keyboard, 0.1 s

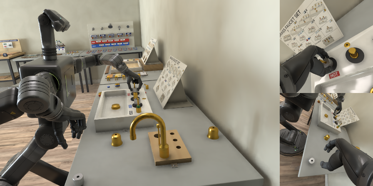R -245 341 559, 1 100 1, 30 -1 95, 42, tips 15 18 124, 24 76 125, 6 76 125, -10 40 66, -22 39 60. L -59 408 1251, -1 100 0, -98 -1 -19, 29, tips 17 -25 124, 24 -68 125, 6 -69 125, -10 -40 65, -21 -39 59. Base. Camera 519, -2 33 94, 100 6 0

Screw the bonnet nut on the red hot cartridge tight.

R> x1 L> e10 x18 thumb 1 -4 -3 index 0 3 -1 middle 0 2 -1 ring 0 0 -1
